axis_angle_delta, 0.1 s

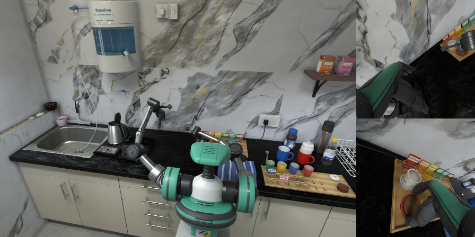R 665 82 32, 2 -1 -100, 86 -51 2, 74, tips 16 2 124, 24 90 126, 7 90 126, -10 40 62, -21 40 58. L 491 365 307, 0 0 -100, -100 0 0, 96, tips 15 12 123, 21 -106 124, 4 -106 125, -13 -107 122, -28 -104 102. Base. Camera -796 -23 1010, 88 18 -45, 20 -98 -1

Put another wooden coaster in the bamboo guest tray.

right position: 0.0 -0.3 2.7; gripper: 7.3; thumb: 0.0 0.1 0.0; index: 0.0 0.0 0.0; middle: 0.0 0.0 0.0; ring: 0.0 0.0 0.2; little: 0.0 0.0 0.2
left position: 0.0 0.0 0.0
base: 0.0 0.0 0.0
